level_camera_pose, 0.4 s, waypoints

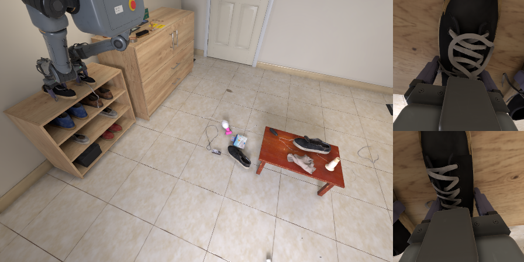R -851 763 1263, -13 99 6, 38 0 92, 70. L -929 762 1077, -13 99 5, 38 0 92, 87. Base. Camera 1405, 2 72 69, 100 -3 0
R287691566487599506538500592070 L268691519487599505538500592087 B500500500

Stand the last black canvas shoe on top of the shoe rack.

R287693566487599506538500592061 L268693519487599505538500592047
